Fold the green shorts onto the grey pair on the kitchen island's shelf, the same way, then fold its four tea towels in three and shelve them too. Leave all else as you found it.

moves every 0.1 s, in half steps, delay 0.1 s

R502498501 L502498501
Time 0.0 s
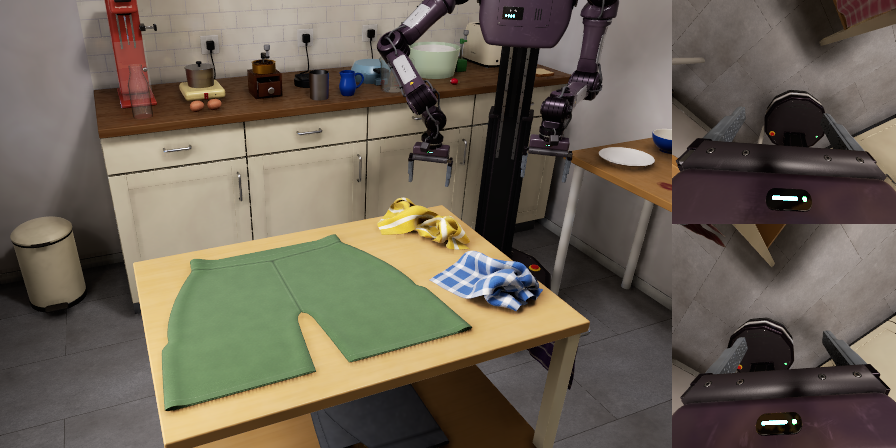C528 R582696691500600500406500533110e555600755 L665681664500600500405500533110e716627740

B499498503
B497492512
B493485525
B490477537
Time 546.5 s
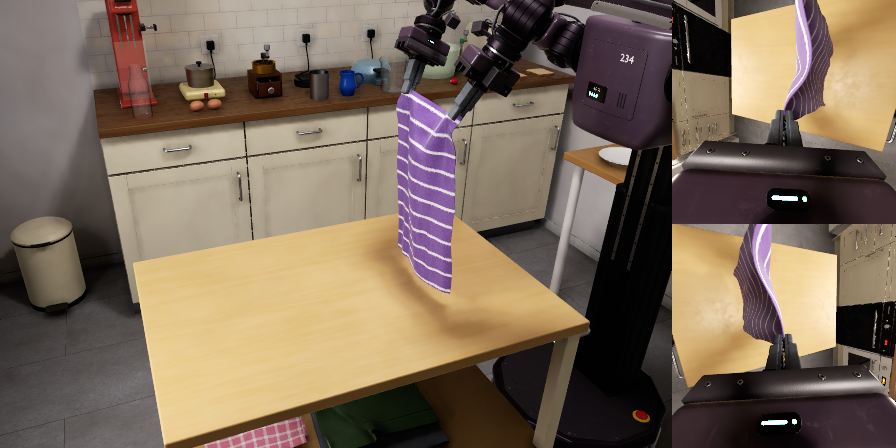C528 R543587565468586461417455467002e598539658 L560587522450587506583545533002e665539494

hold
hold
hold
hold
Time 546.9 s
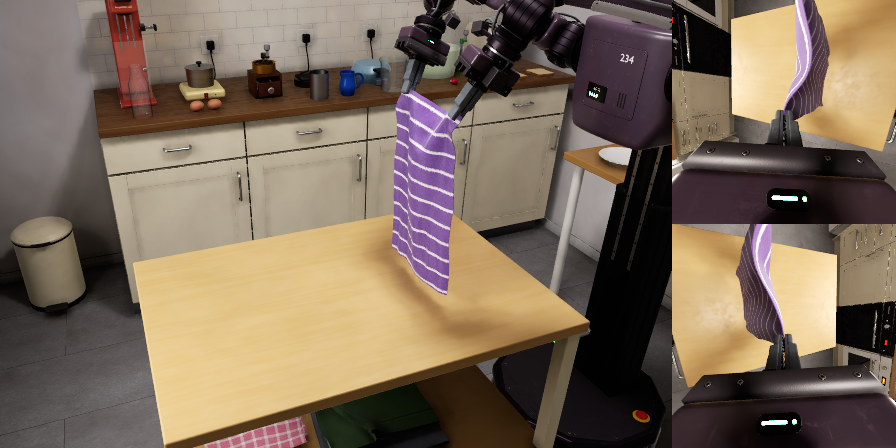C528 R543587565468586461417455467002e598539658 L560587522450587506583545533002e665539494

hold
hold
hold
hold
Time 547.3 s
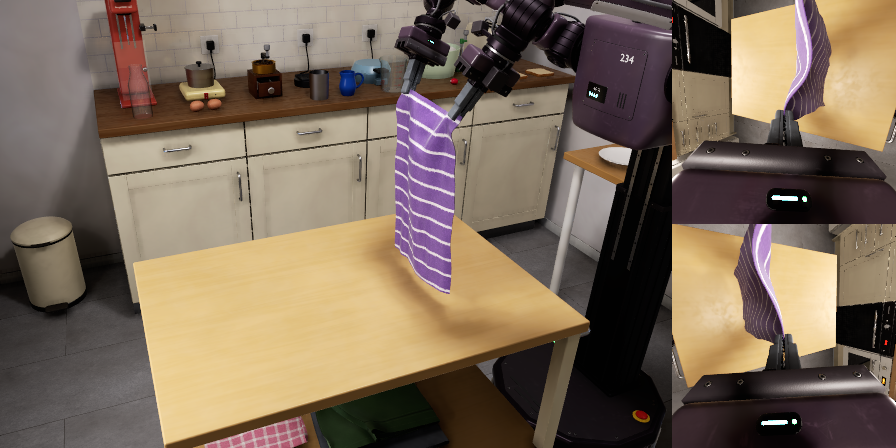C528 R543587565468586461417455467002e598539658 L560587522450587506583545533002e665539494

hold
hold
hold
hold
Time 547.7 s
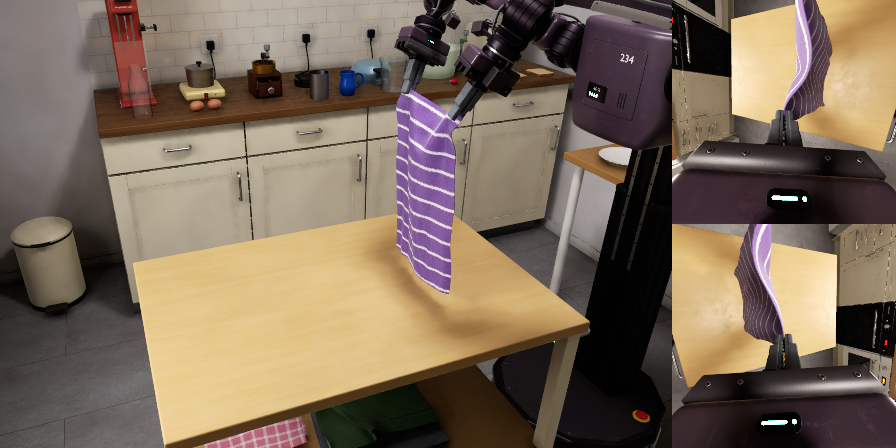C528 R543587565468586461417455467002e598539658 L560587522450587506583545533002e665539494

hold
hold
hold
R511510505501500498500 L511510505501500498500
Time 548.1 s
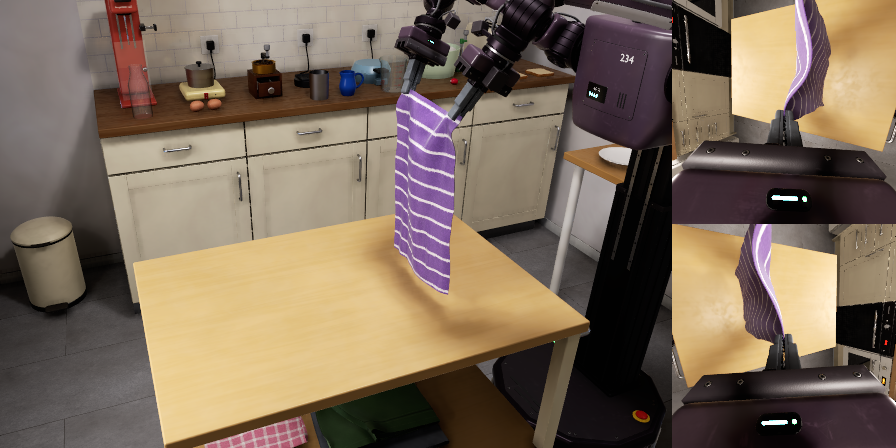C528 R543587565468586461417455467002e598539658 L560587522450587506583545533002e665539494

R520524509502500496500 L521522507502500496500
R529538513502502496500 L530536511502500496500
R536546513502500496500 L536548513502500494500
R539550515502500494500 L539552517503500493500
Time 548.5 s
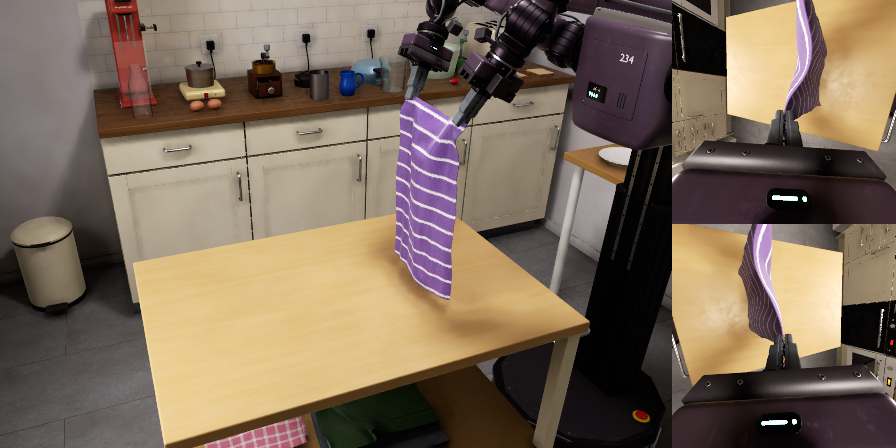C528 R548594567470588462416457467002e597542662 L565593523452588507584543533002e667543491

R539552515503500493500 L539552515503500493500
R539552517503500493500 L541552516503500493500
R541550516503500493500 L541550516503500493500
R543548517503500493500e497514512 L543548517504500491500e507514490
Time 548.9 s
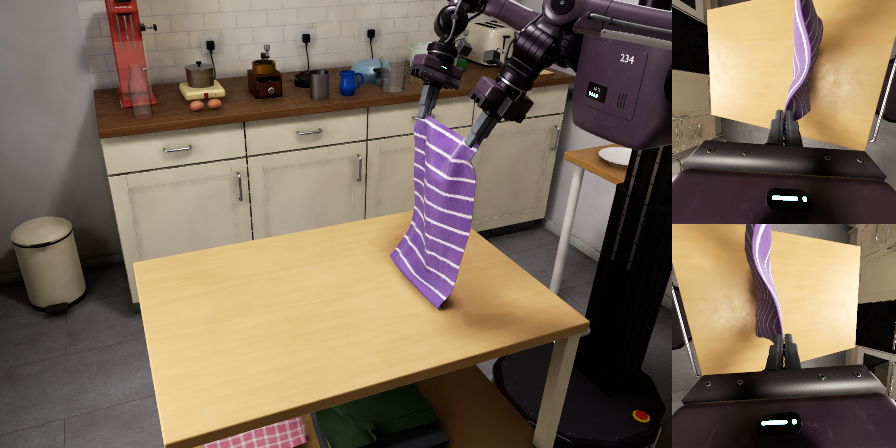C528 R557607571475590465414463466002e595547666 L574607527458590509586537534002e670548486

R544548519504500491500 L545548517504500491500
R546544520504500491500 L546544520503502493500
R548542519503500493500 L548542521503502493500
R548540519501500492500 L548542519503500493500
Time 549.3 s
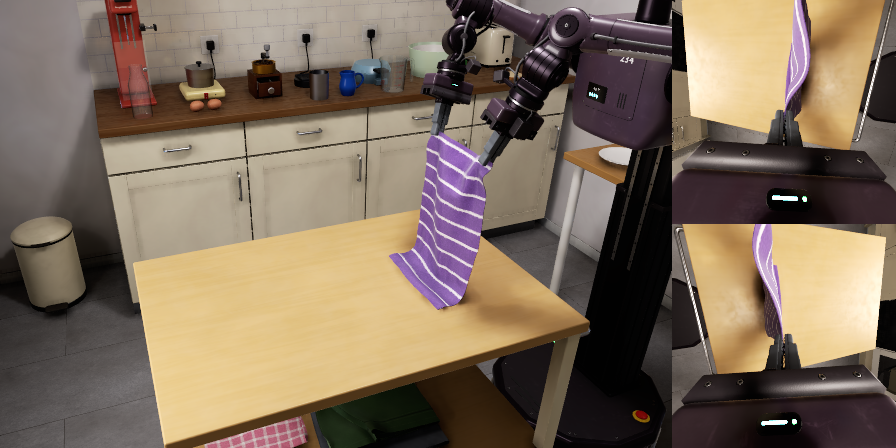C528 R565616574480592467412468466002e595550670 L583616530462592512588532535002e673551483

R550540520501500492500 L550540520503500493500
R550540520503500493500 L550540520502500490500
R550540520503498493500 L550540520502500490500
R550540520503498493500e499510508 L550540520503500493500e508510492
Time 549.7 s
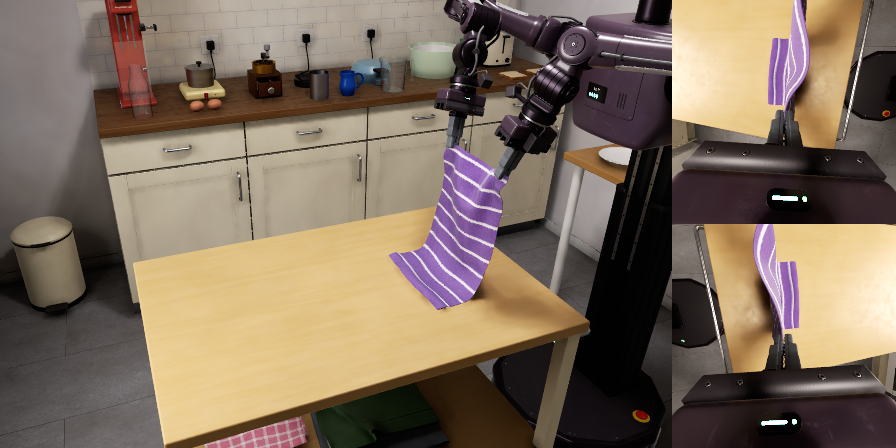C528 R577626579486594469410475465002e594555674 L595626535469594514590525535002e675555481

R552540521504500491500 L552538521503500493500
R554536521504500491500 L555534519504500491500
R556532522504500491500 L556534522505500489500
R558530523505500489500 L558530523505500489500
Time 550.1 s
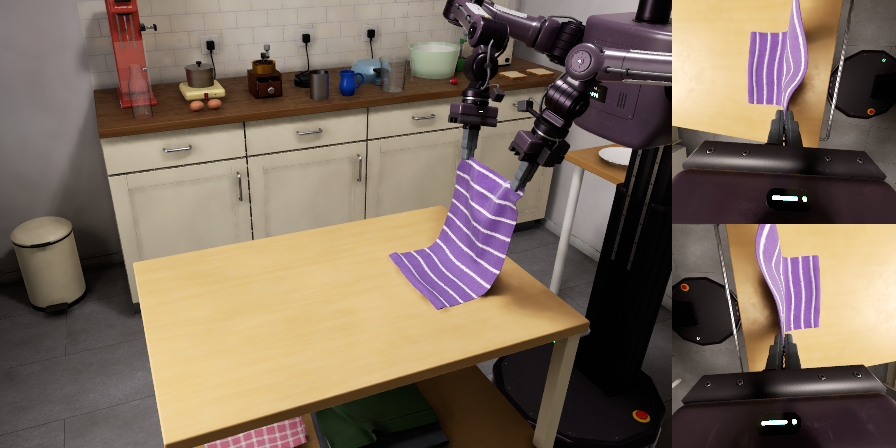C528 R587634582491595471409481464002e594557676 L604634539474595516591519536002e678558479

R558528523506500487500 L558528523504500486500
R558526523506500487500 L558526523504500486500
R558526523503500488500e501508507 L558526523505500489500e506508496
R546520520502500490500 L548520519504500491500
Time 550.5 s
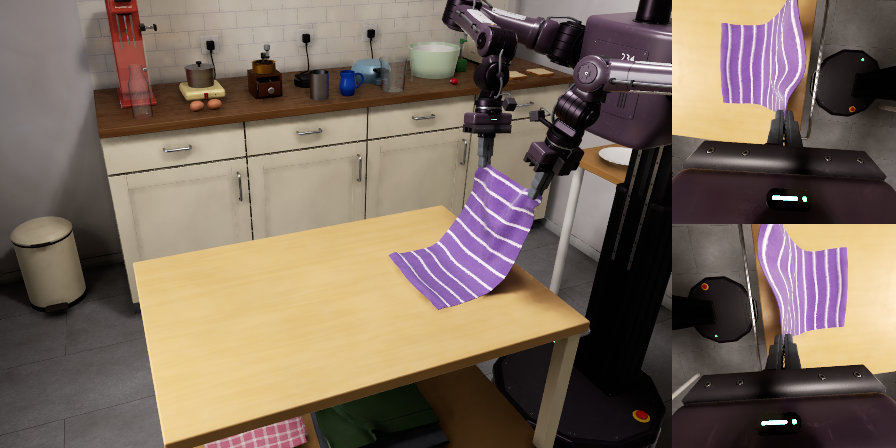C528 R601641588501597475407491464002e594560678 L618641544483597520593509537002e679561477

R533512514503500493500 L534512513503500493500
R518506508 L518508508
R508502501
hold
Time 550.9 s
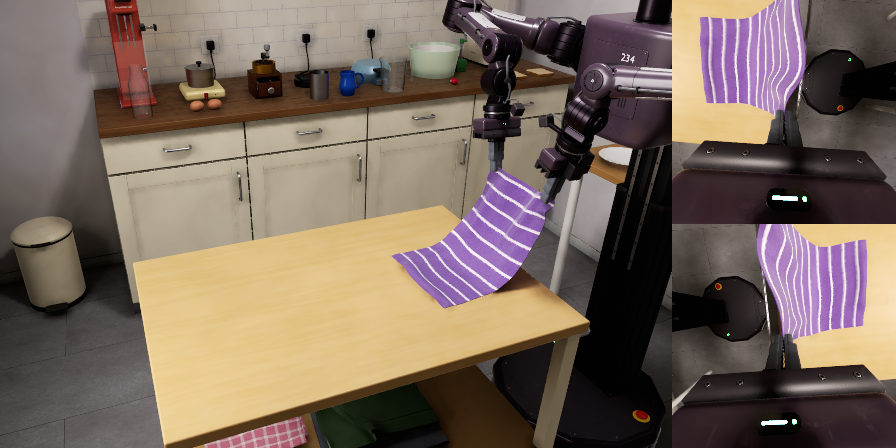C528 R606643590504597476407495464002e594561678 L623643546486597521593505537002e680562477

hold
hold
hold
L502496501
hold
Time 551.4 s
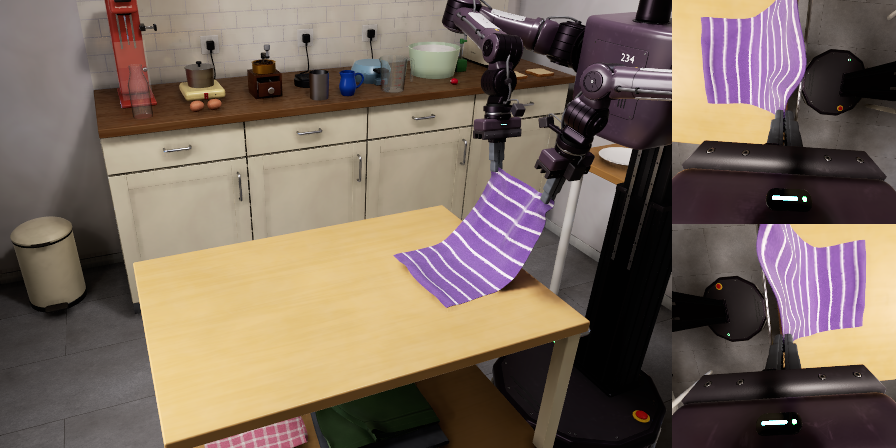C528 R606643590504597476407495464002e594561678 L623643546486597521593505537002e680562477

R501498503
hold
hold
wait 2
R505510504502500496500 L507510503501500494500
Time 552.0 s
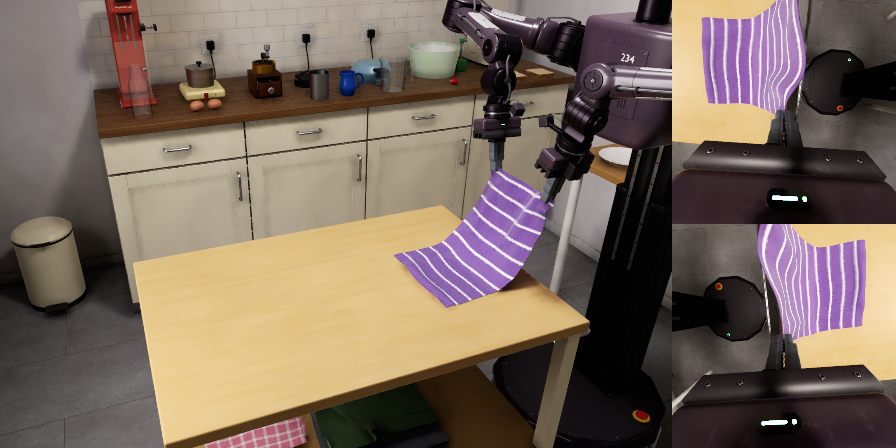C528 R606643590504597476407495464002e594561678 L623643546486597521593505537002e680561477

R507524509506500492500 L513524506501500487500
R505538513508500486500 L514538508503500484500
R503546514510500482500 L514548508502502479500
R500552511512498481500 L507552505503502477500
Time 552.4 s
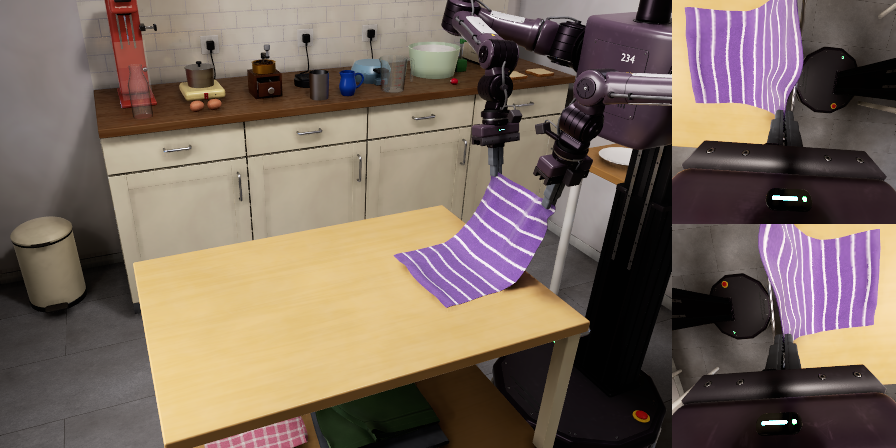C528 R606649592512597481407504464002e592565676 L625649547496597522593495537002e674564479

R494552504512498481500 L500552500503500477500
R489548500511500481500 L493548497504500480500e459516519
R485546495510500482500 L487548494504500480500
R483546493510500482500e487518451 L483546495504500480500
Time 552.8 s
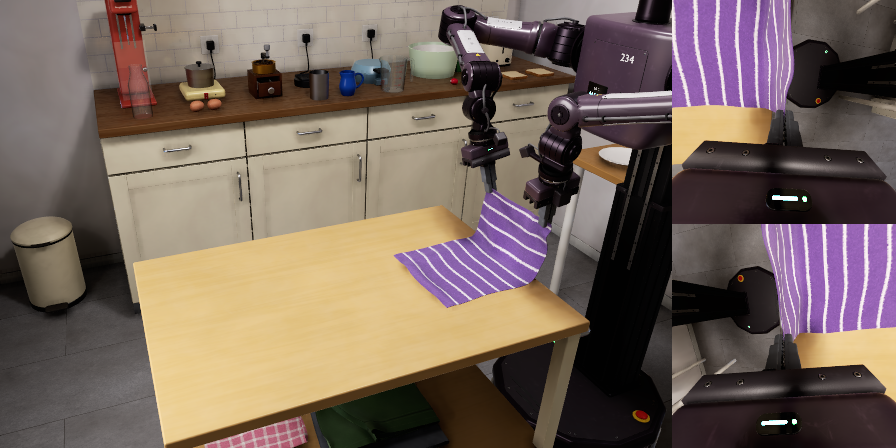C528 R604661592526596490409521464002e589570668 L624661547512596525591479536002e665569483

R482546492510500482500 L481544494504502480500
R479544493510498482500 L480544491506502481500
R479542493510498482500 L480544491506500481500
R479542493510500482500 L480542491506500481500
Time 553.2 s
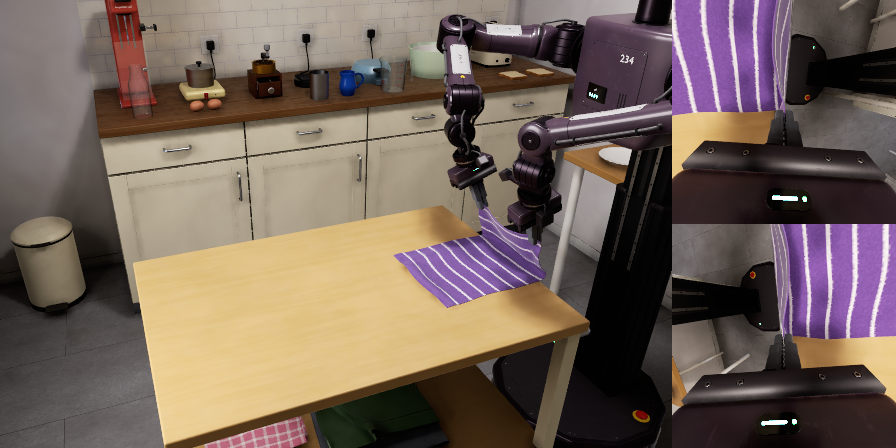C528 R599671590540592498414537465002e587575656 L619671545528592529587463534002e655575489

R477542492508500482500 L480542491507500479500
R479542493509500480500 L479542493505500478500
R479544493511500481500 L479542493504502480500
R479544493511498481500 L480544491506502481500
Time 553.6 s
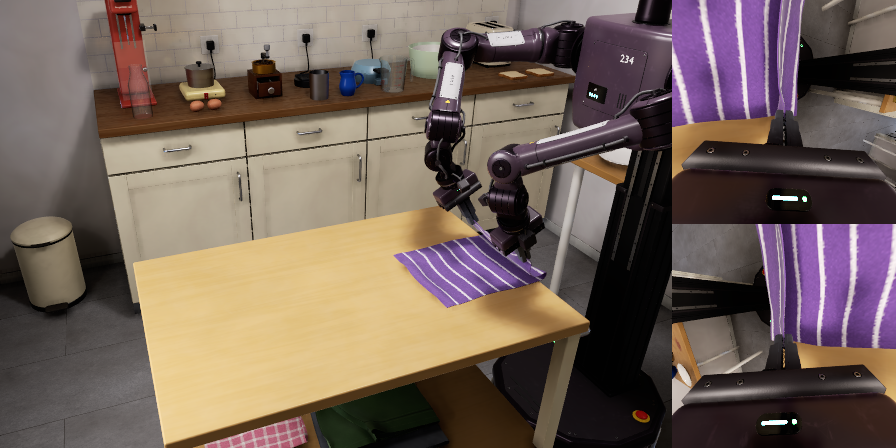C528 R593682588555583505422554469002e588582640 L613682543544583533579446531002e644582501

R482542492510498482500 L482542492506500481500
R485534494507500488500e540540398 L487534494505500485500e453536597
R490520493503500493500 L490520498502502490500
R494506498 L494506499
